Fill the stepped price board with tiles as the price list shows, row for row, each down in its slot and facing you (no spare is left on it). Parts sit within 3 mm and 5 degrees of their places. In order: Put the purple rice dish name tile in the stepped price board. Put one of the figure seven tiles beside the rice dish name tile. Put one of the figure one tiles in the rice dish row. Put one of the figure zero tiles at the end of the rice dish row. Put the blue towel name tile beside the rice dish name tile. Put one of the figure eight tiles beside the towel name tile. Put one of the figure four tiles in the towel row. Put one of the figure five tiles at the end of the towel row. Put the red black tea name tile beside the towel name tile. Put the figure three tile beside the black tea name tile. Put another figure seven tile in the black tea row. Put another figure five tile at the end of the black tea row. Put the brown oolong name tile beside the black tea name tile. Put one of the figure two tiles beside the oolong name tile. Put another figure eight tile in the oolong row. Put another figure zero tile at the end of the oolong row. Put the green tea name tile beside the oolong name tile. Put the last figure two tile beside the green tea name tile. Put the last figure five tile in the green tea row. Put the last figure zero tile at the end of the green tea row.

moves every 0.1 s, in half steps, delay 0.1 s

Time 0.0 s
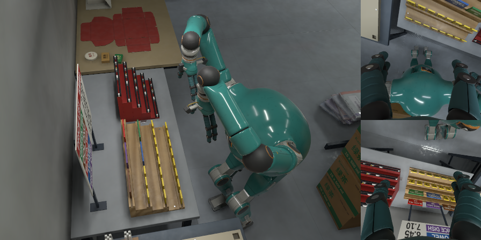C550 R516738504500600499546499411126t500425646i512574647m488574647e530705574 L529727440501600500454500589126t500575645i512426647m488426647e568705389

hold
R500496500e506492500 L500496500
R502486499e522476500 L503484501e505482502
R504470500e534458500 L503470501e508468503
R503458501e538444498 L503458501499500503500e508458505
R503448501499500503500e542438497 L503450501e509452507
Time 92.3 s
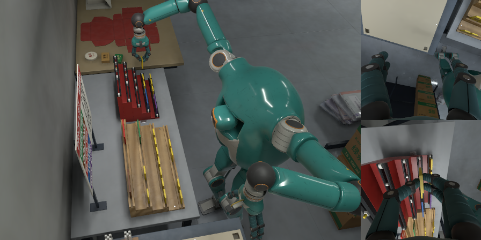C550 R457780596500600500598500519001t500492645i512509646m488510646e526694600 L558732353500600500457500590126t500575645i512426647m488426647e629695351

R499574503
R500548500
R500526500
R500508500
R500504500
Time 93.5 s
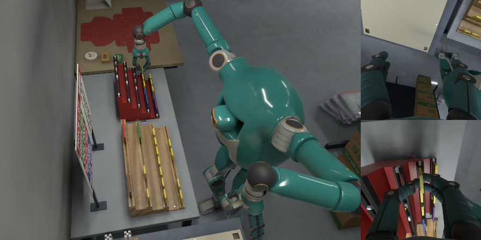C550 R457793596500600500598500518001t500492645i512509646m488510646e522698600 L558732353501600500457500590126t500575645i512426647m488426647e629695351

R500512500
R500512500
R500512500
R497510499
R497510499
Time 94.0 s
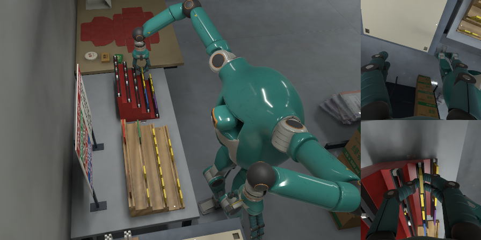C550 R457796596500600500598500517001t500492645i512509646m488510646e521700600 L558732353501600500457500590126t500575645i512426647m488426647e628695351

R497510499
R499510498
hold
hold
R500500500
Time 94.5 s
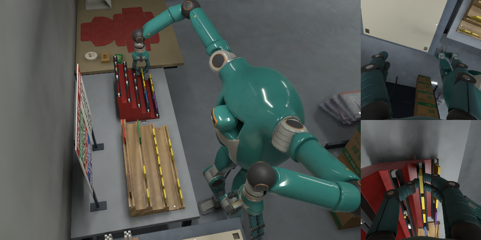C550 R456798596500600500598500517000t500492645i512509646m488510646e520701600 L558732353500600500457500590126t500575645i512426647m488426647e629695351

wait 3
Rt500510496i500491497m500492497
Rt500502499i500498499m500498499
Rt500499500i500501500m500501500
Rt500498500i500502500m500502500
Rt500497500i500503500m500503500
Rt500493500i500505500m500505500
Rt500492500i500506500m500506500
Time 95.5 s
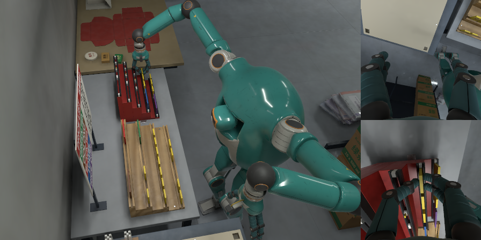C550 R456798596500600500598500517009t500487646i512513646m488513646e520701600 L558732353501600500457500590126t500575645i512426647m488426647e628695351

Rm500504500
hold
hold
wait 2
R498486501
R499468498
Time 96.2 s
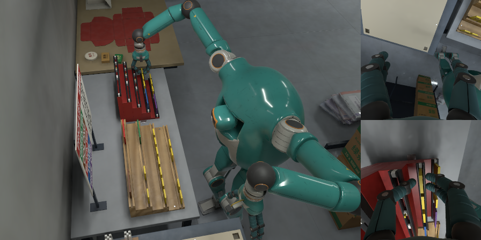C550 R456798596500600500598500517019t500481646i512517646m488517646e521700600 L558732353501600500457500590126t500575645i512426647m488426647e628695351

R501446491
R504434477
R506438453
R508452431
R509468411
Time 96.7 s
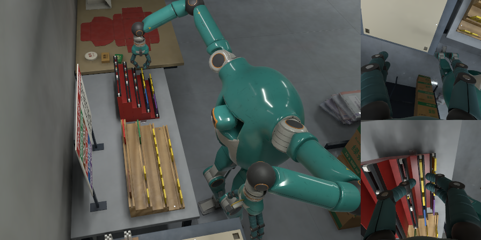C550 R457783589500600500598500517019t500481646i512517646m488517646e525695600 L558732353500600500457500590126t500575645i512426647m488426647e629695351

R510482398
R509490389
R505494391
R499494391
R494494389500498500500
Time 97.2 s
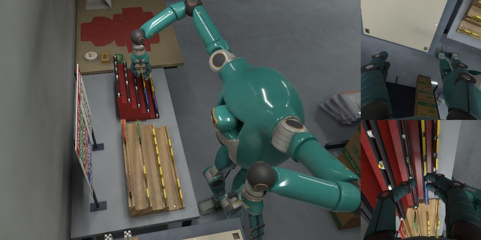C550 R459779560500600500598500518019t500481646i512517646m488517646e518700598 L558732353501600500457500590126t500575645i512426647m488426647e628695351

R490494390
R488496391
R483494389e426546453
R479494390
R477494389498500501500
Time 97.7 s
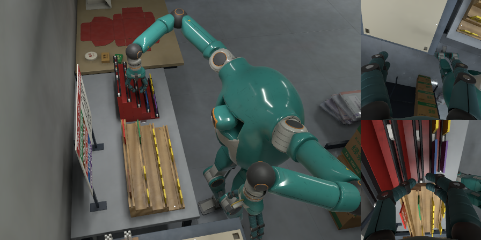C550 R456777530500600500598500519019t500481646i512517646m488517646e499713587 L558732354501600500457500590126t500575645i512426647m488426647e628695351

R476496393
R475494394
R473496395
R469500396
R470504404
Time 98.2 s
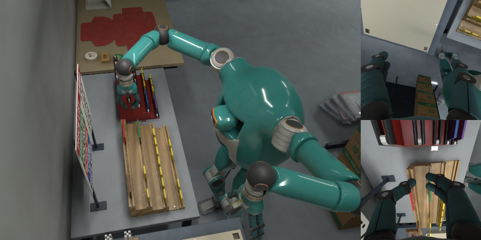C550 R449776504500600500598500519019t500481646i512517646m488517646e485721570 L558732353501600500457500590126t500575645i512426647m488426647e628695351

R478518425500498500500
R485530450
R493530475
R497520493
R500512500
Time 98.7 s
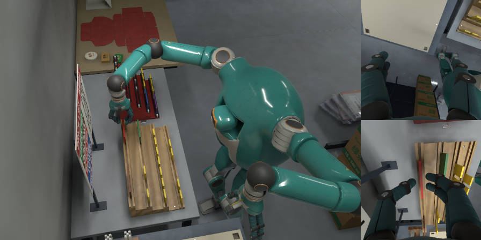C550 R444781487500600500598500520019t500481646i512517646m488517646e478726553 L558732353501600500457500590126t500575645i512426647m488426647e628695351

R500506500
hold
hold
hold
R501516497
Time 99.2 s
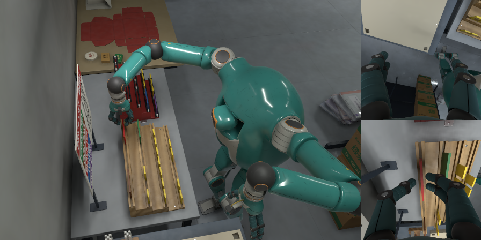C550 R444782487500600500598500520019t500481646i512517646m488517646e478727553 L558732353501600500457500590126t500575645i512426647m488426647e629695351

R503530497t500504500i500496500m500497500
R503532497t500505500m500496500
R501522497t500505500i500495500
R500514500t500505500i500495500m500496500
Rt500505500i500495500m500496500
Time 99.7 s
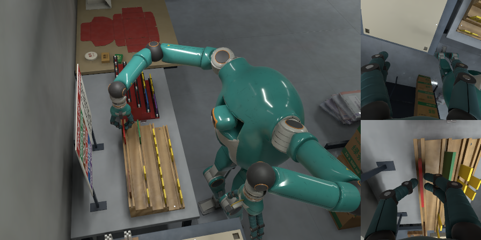C550 R444788486500600500598500520010t500486646i512513646m488514646e478729553 L558732353501600500457500590126t500575645i512426647m488426647e628695351

Rt500505500i500495500m500496500
Rt500505500i500495500m500496500
Rt500500499i500500499m500496501
Rt500504498i500497498m500498499
R500498500t500511495i500492497m500494497
R500486500t500517492i500487495m500490495
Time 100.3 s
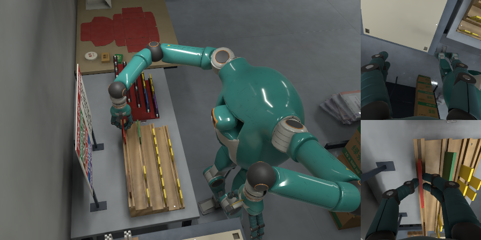C550 R444789486500600500598500520004t500489646i512510646m488510647e478730553 L558732353501600500457500590126t500575645i512426647m488426647e629695351

R501470502t500517491i500487494m500488494
R505456509i500486494
R510450520t500516492
R521458539
R531472559
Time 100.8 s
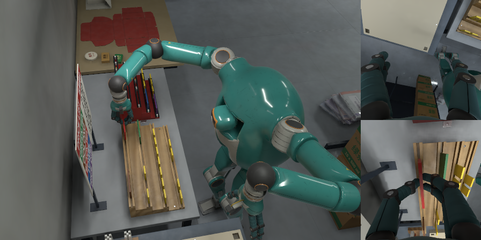C550 R446779489500600500598500520000t500492645i512509646m488510646e480724558 L558732353500600500457500590126t500575645i512426647m488426647e629695351

R539488579
R541498591
R538504595
R531504597
R520504602
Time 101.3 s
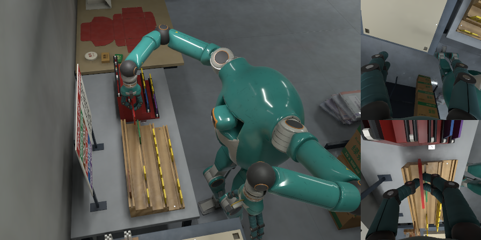C550 R456777512500600500598500520000t500492645i512509646m488510646e492718580 L558732353500600500457500590126t500575645i512426647m488426647e629695351

R509504602
R501504603
R493504599
R489506583
R488506564
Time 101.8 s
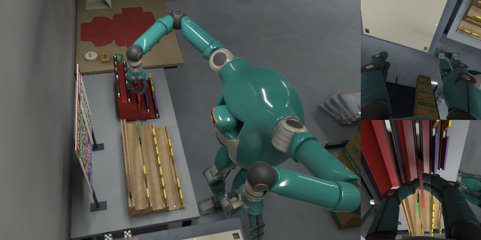C550 R457779539500600500598500519000t500492645i512509646m488510646e508708594 L558732353500600500457500590126t500575645i512426647m488426647e629695351

R490506540
R495508519
R498508507
hold
hold
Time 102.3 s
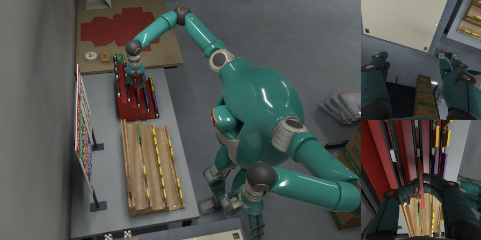C550 R455780546500600500598500519000t500492645i512509646m488510646e510707595 L558732353501600500457500590126t500575645i512426647m488426647e629695351

hold
R500502500
R498506501500502500500
R497510503
R497512503500502500500
R499510503
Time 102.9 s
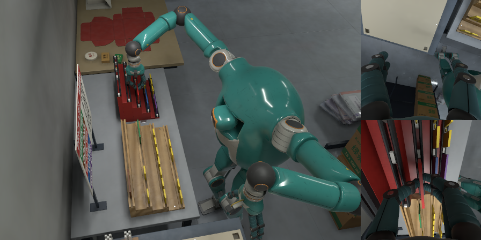C550 R455782547500600500598500518000t500492645i512509646m488510646e510708595 L558732353501600500457500590126t500575645i512426647m488426647e628695351

R500510500
R500510500
R500512500
R498512501
R498512501
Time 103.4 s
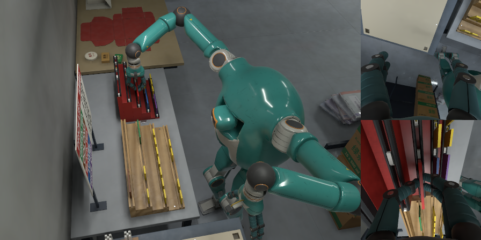C550 R455785547500600500598500518000t500492645i512509646m488510646e509708595 L558732353501600500457500590126t500575645i512426647m488426647e628695351

R498510501
R498510501
R498510501
hold
hold
R498500501
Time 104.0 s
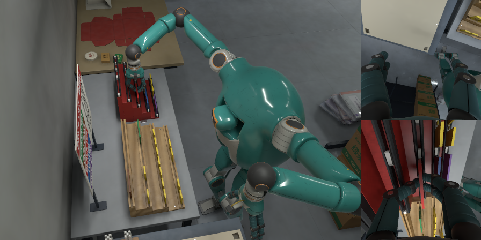C550 R455786546500600500598500518000t500492645i512509646m488510646e509709595 L558732353501600500457500590126t500575645i512426647m488426647e628695351

hold
R498502501
hold
R500500500
hold
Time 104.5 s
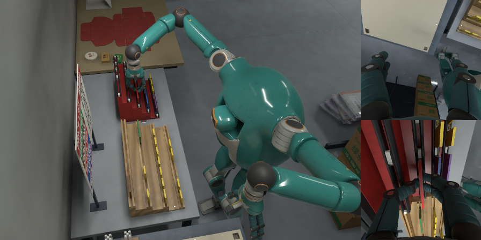C550 R455786546500600500598500518000t500492645i512509646m488510646e508709595 L558732353500600500457500590126t500575645i512426647m488426647e628695351

hold
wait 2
Rt500508496i500493497m500493497
Rt500501500i500499500m500499500
Rt500499500i500501500m500501500
Rt500498500i500503500m500503500
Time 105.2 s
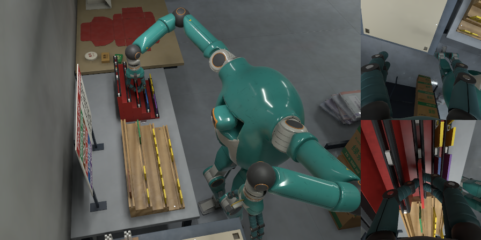C550 R454786546500600500598500518003t500490646i512510647m488510646e508709595 L558732353500600500457500590126t500575645i512426647m488426647e629695351

Rt500497500i500504500m500504500
Rt500492500i500507500m500507500
hold
Rm500503500
hold
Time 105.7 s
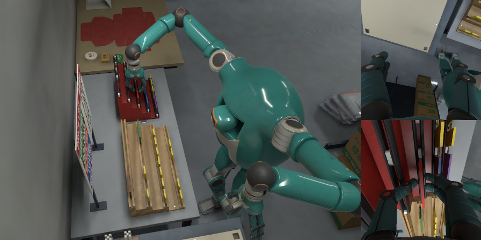C550 R454786546500600500598500518016t500484646i512516647m488517646e508709595 L558732353501600500457500590126t500575645i512426647m488426647e629695351

hold
hold
Rt500499500
hold
hold
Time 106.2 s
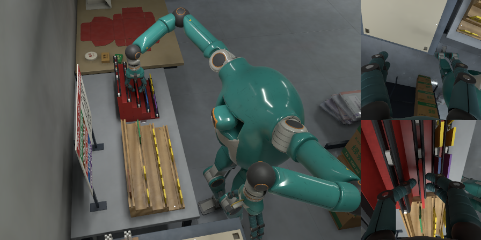C550 R454786546500600500598500518019t500482645i512518647m488518646e508709595 L558732353500600500457500590126t500575645i512426647m488426647e629695351

R501490502
R501480502
R502464495
R507454485
R515460466
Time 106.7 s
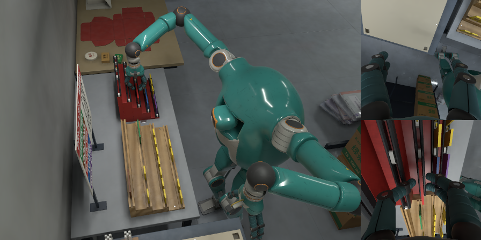C550 R455781546500600500598500518019t500481645i512518647m488518646e509707595 L558732353501600500457500590126t500575645i512426647m488426647e629695351

R524476444
R531496424
R535508412500498500500
R537514407
R538516404
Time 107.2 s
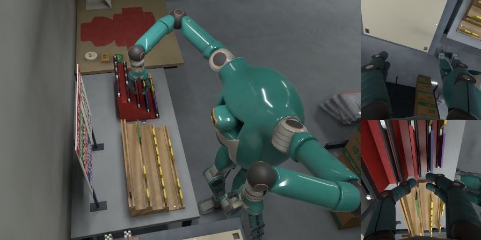C550 R462777527500600500598500519019t500481645i512518647m488518646e501713589 L558732353501600500457500590126t500575645i512426647m488426647e628695351

R538516404
R536516405
R537516407e450534436
R539516406
R539518406
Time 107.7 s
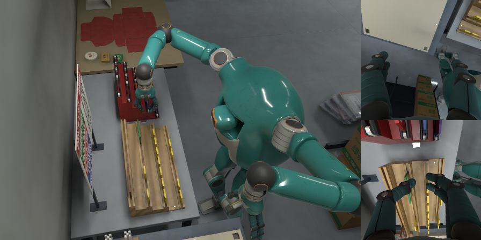C550 R472781504500600500598500519019t500481645i512518647m488518646e489722577 L558732353501600500457500590126t500575645i512426647m488426647e628695351

R537522407
R534530414
R528540427499500503500
R519548450
R512548470
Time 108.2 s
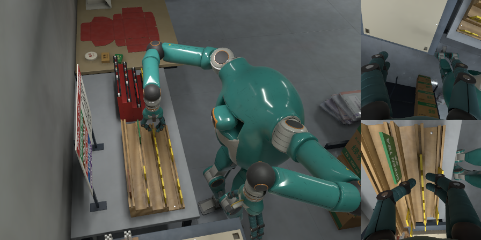C550 R481788481500600500598500519019t500481645i512518647m488518646e479733556 L558732353501600500457500590126t500575645i512426647m488426647e628695351

R506538487
R502522495
R500510500
R500504500500498500500
hold
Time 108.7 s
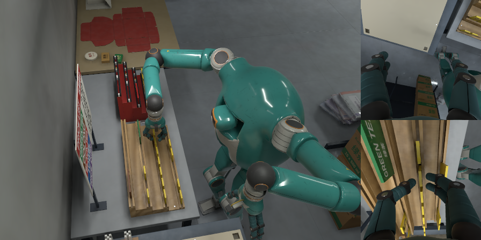C550 R483796476500600500598500519019t500481645i512518647m488518646e479738551 L558732353500600500457500590126t500575645i512426647m488426647e629695351

hold
hold
R498514501
R497528499t500504500i500496500m500497500
R499530498t500505500i500495500m500496500
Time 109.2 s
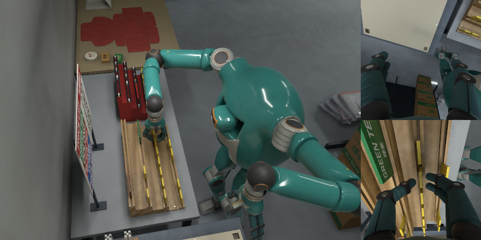C550 R483799476500600500598500520019t500481645i512518647m488518646e479739551 L558732353500600500457500590126t500575645i512426647m488426647e629695351

R499522498t500505500i500495500
R499512498t500505500i500495500m500496500
R500504500t500505500i500495500m500496500
Rt500505500i500495500m500496500
Rt500505500i500494500m500496500
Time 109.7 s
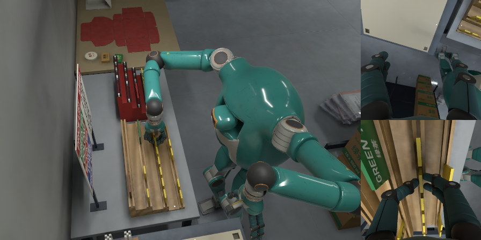C550 R483803476500600500598500520004t500489646i512510647m488511646e479741551 L558732353500600500457500590126t500575645i512426647m488426647e629695351

Rt500499500i500499500m500496501
Rt500504498i500496498m500498499
R500498500t500511495i500491496m500494497
R500486500t500518491i500487494m500490494
R500466500i500487494m500489495
